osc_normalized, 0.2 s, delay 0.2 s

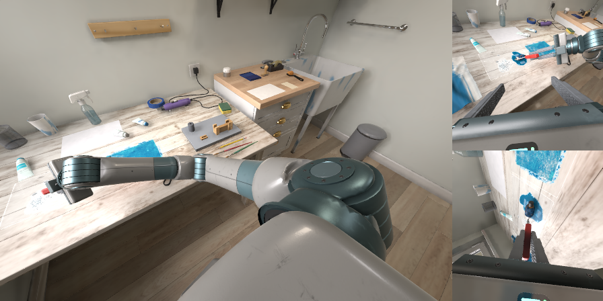R 690 168 96, 68 46 -57, -68 12 -72, 17. L 563 359 185, 45 -63 -63, -62 -73 30, 128. Base. Camera 112 -53 549, 50 -48 -72, -69 -72 0

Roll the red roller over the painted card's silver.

[0.260, -0.045, 0.000, 0.000, 0.000, 0.000, 1.00, 0.000, 0.000, 0.000, 0.000, 0.000, 0.000, -1.00, 0.000, 0.000, 0.000]
